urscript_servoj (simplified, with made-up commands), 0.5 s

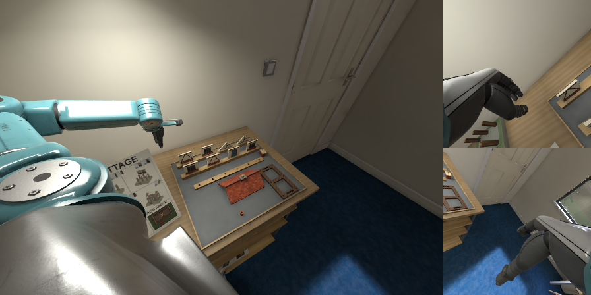R joints 76 52 -58 134 -122 100 -111, 429 -200 308, 0 0 -100, 100 0 0, 96, tips 15 -12 123, 21 106 124, 4 106 125. L joints 83 107 -93 122 46 -80 93, 296 596 201, -6 5 -100, -33 -94 -2, 21, tips 15 -29 124, 21 -63 125, 4 -65 125. Torso joints 373. Base. Head 43 41. Camera 109 57 617, 55 51 -66, 68 -73 0
right: servoj([1.3347, 0.9140, -1.0040, 2.3346, -2.1371, 1.7447, -1.9371])
right: rq_move(0)
right: set_thumb([0.015, -0.012, 0.123])
right: set_index([0.021, 0.106, 0.124])
right: set_middle([0.004, 0.106, 0.125])
left: servoj([1.4563, 1.8593, -1.6291, 2.1230, 0.8033, -1.4024, 1.6250])
left: rq_move(200)
left: set_thumb([0.015, -0.029, 0.124])
left: set_index([0.021, -0.063, 0.125])
left: set_middle([0.004, -0.065, 0.125])
set_torso([0.373])
set_base([0.000, 0.000, 0.0000])
set_head([0.7513, 0.7225])

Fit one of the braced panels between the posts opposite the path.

right: servoj([1.3342, 0.9147, -1.0036, 2.3346, -2.1366, 1.7437, -1.9373])
left: servoj([1.4297, 1.4777, -1.5987, 2.0194, 0.7987, -1.5737, 1.8776])
left: rq_move(197)
left: set_thumb([0.015, -0.028, 0.124])
left: set_index([0.021, -0.066, 0.125])
left: set_middle([0.004, -0.066, 0.125])
set_head([0.7492, 0.7223])
